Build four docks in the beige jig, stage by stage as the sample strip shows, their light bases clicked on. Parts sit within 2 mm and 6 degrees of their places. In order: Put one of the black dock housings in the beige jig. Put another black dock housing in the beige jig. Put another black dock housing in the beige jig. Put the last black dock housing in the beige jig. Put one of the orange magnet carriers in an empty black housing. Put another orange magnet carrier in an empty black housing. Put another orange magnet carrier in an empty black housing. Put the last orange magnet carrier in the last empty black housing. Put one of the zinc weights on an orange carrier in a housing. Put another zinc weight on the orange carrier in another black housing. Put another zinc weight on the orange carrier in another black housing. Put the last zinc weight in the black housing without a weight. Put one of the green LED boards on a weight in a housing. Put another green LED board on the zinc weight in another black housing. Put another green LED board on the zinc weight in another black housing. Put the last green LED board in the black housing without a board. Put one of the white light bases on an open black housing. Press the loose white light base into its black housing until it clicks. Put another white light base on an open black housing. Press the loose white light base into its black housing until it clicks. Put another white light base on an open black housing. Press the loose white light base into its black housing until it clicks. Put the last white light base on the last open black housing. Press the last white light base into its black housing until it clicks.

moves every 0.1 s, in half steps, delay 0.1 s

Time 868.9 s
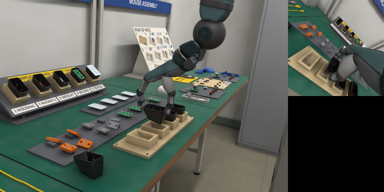C516 R515556420500600500413500549053t514512624i524580625m506580625e560417399

hold
hold
Rt502509500
hold
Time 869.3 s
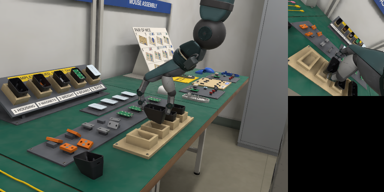C516 R515556420500600500413500549053t514512624i524580625m506580625e560417400

hold
R500506500
R503518499498502499500
R503528499497504501500
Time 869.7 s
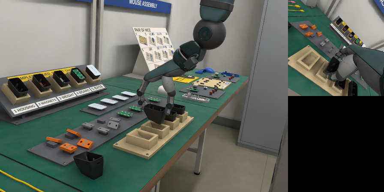C516 R515556420500600500413500549053t515512625i524580625m506580625e560418400

R503534499497504501500
R503530499
R500520500
R500510500
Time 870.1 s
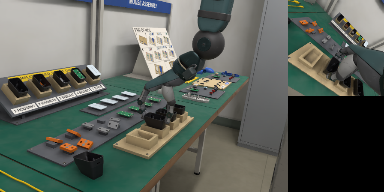C516 R516563420500600498414501551053t515512625i524580625m506580625e556423402

hold
hold
Rt500506499i500497500m500497500
Rt500502500i500499500m500499500
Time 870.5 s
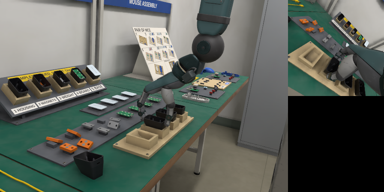C516 R516564420500600498414501551053t515512625i524580625m506580625e555424402

Rt500499500i500501500m500501500
Rt500497500i500503500m500503500
Rt500495500i500506500m500506500
Rt501492500i500508500m500508500
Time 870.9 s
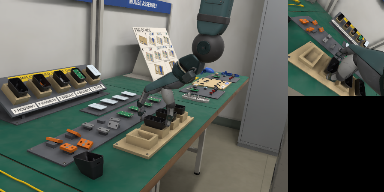C516 R516564420500600498414501551057t514510625i524582625m506583625e555424402

Rt501495500m500506500
Ri500503500m500503500
R500498500t500499500i500502500m500501500
R500488500i500501500
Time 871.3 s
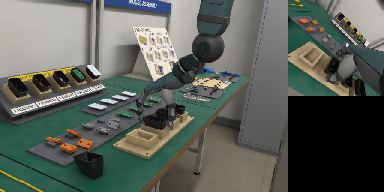C516 R516564420500600498414501551069t515505625i524589625m506589625e555424402

R499476504498502499500
R496462517494506494500
R493456532491510489500
R492468552488514485500
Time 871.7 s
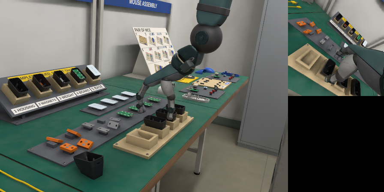C516 R516558422503600495416505554071t515504625i524590625m506589625e558420401

R491488564487516484500
R492498555490514486500
R494500534492508490500
R499498516496504495500
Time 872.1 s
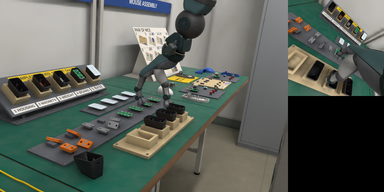C516 R514555433512598486423518561071t515504625i524590625m506590625e562418405

hold
hold
hold
B501500500
B507500500
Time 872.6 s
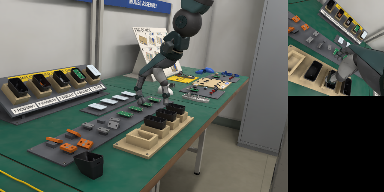C516 R514555434513598485424520561071t515504625i524590625m506590625e563419406

B518500500
B531500500
B542500500
B551500500
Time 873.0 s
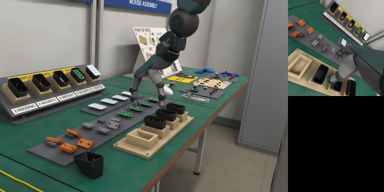C516 R510555426513598485424520561071t515504625i524590625m506590625e559419399

B557500500
B562500500
B565500500
B566500500
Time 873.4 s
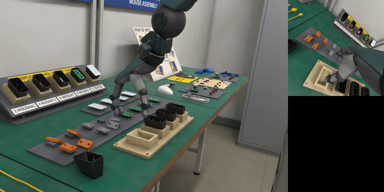C516 R497555404513598485424520561071t515504625i524590625m506590625e547419378

B563500500
B557500500
B550500500
B542500500
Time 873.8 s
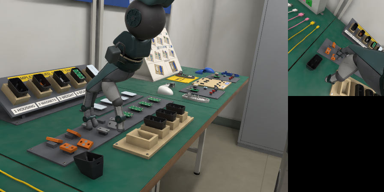C516 R485555381514598485424520561071t515504625i524590625m506590625e534419355

B531500500
B519500500
hold
hold
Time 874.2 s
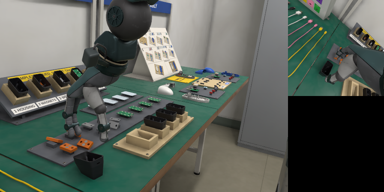C516 R479555371514598485424520561071t515504625i524590625m506590625e527419343

hold
hold
hold
hold
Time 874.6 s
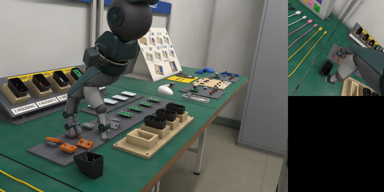C516 R479555371513598485424520561071t515504625i524590625m506590625e527419343

R500502500
R500510500
R501522498
R501536498
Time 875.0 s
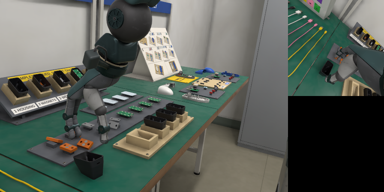C516 R479557371514598485424520561071t515504625i524590625m506590625e527419343

R500544500
R500542500
R500534500
R500524500
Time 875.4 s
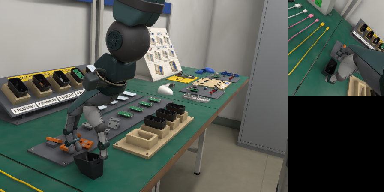C516 R479565371514598485424520561071t515504625i524590625m506590625e523425345

R500516500
hold
hold
hold
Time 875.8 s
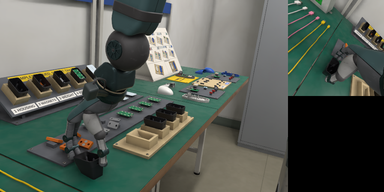C516 R479568371513598485424520561071t515504625i524590625m506590625e521428347

Rt500504500i500495500m500495500
hold
Ri500495500m500495500
Rt500504500i500495500m500495500
Ri500495500m500495500
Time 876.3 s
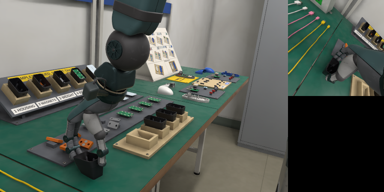C516 R479568371513598485424520561062t515507625i524585625m506585625e521428347

Rt500504500i500495500m500495500
Rt500504500i500495500m500495500
Rt500499500i500495500m500495500
Rt500501500i500499500m500499500
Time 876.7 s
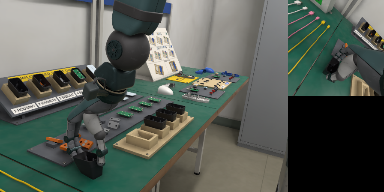C516 R479568371513598485424520561054t515510625i524579625m506579626e521428347

Rt500505500i499499500m500499500
Rt501510499i499499499m500498499
Ri499498500
R500498500t500509500i500495500m500495499
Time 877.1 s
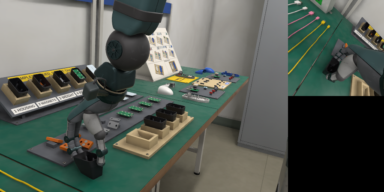C516 R479568371513598485424520561053t515511624i524579625m506579626e521428347

R500494500t500508500
R500488500
R501480498
R501468491503498502500
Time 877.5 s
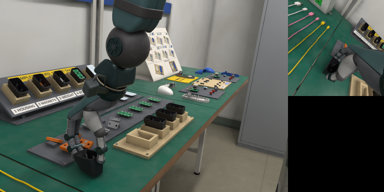C516 R479566371513598485424520561053t515511625i524579626m506578625e522427346

R502452479507492507500
R505450460511486512500
R507464442514482514500
R505482441514482514500
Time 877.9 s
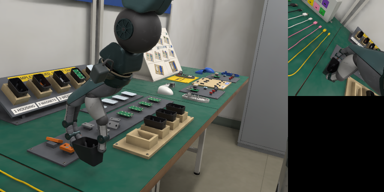C516 R480557365508599492418511557053t515511625i524579626m506578625e525420341

R504494455511486512500
R502500472506492509500
R501500488504496505500
hold
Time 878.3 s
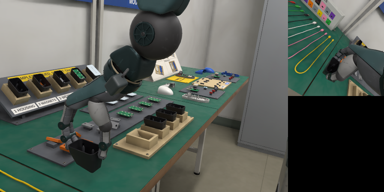C516 R480556358500600500413500550053t515511625i524579626m506578625e525417337

hold
R498500499498500499500
hold
R500500500
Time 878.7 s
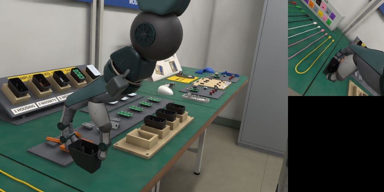C516 R480556357500600500413500549053t515511625i524579626m506578625e525417337

B497500500
B487500500
B473500500
B459500500
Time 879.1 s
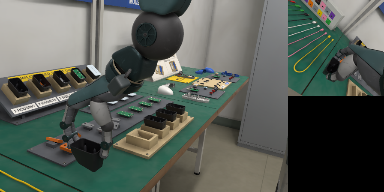C516 R482556360500600500413500549053t515511625i524579626m506578625e526417338

B449500500
B442500500
B439500500
B439500500
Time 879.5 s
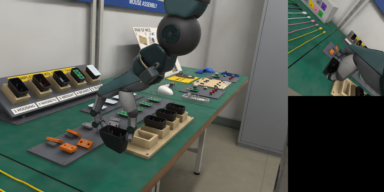C516 R493556380500600500413500549053t515511625i524579626m506578625e536417356

B443500500
B451500500
B461500500
B474500500
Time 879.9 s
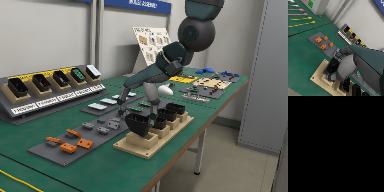C516 R504556401500600500413500549053t515511625i524579626m506578625e548417378

B489500500
hold
hold
hold
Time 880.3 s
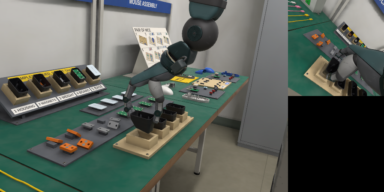C516 R506556404500600500413500549053t515511625i524579626m506578625e551417383

hold
hold
hold
hold
